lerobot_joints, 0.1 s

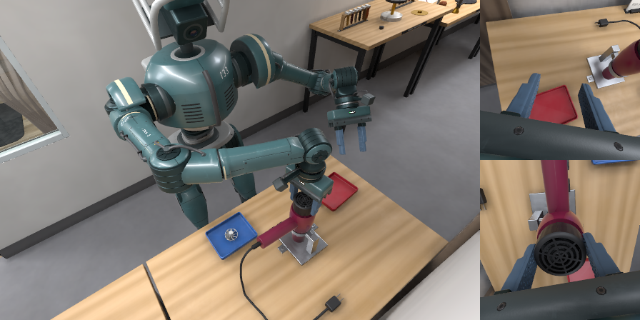R joints 95 1 -92 69 -85 90 -30, 492 53 198, 1 -1 -100, -99 -13 -1, 59. L joints 20 57 -2 128 -114 83 12, 455 278 236, 60 -30 -75, -45 -89 0, 52. Torso joints 422. Base. Camera 765 -289 812, -60 35 -72, 56 82 -7
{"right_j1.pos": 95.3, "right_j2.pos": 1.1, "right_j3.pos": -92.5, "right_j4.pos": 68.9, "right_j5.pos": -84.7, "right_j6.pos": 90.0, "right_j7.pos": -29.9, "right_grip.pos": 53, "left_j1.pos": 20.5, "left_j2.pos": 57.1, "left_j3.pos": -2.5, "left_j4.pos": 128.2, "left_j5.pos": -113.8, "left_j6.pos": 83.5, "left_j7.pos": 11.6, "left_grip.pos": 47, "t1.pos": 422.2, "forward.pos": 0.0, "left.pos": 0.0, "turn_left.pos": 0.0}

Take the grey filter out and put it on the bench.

{"right_j1.pos": 94.8, "right_j2.pos": 0.8, "right_j3.pos": -91.1, "right_j4.pos": 67.9, "right_j5.pos": -84.8, "right_j6.pos": 90.4, "right_j7.pos": -58.1, "right_grip.pos": 44, "left_j1.pos": 20.3, "left_j2.pos": 57.1, "left_j3.pos": -2.3, "left_j4.pos": 128.1, "left_j5.pos": -113.7, "left_j6.pos": 83.4, "left_j7.pos": 11.4, "left_grip.pos": 47, "t1.pos": 422.4, "forward.pos": -0.1, "left.pos": 0.1, "turn_left.pos": 0.0}
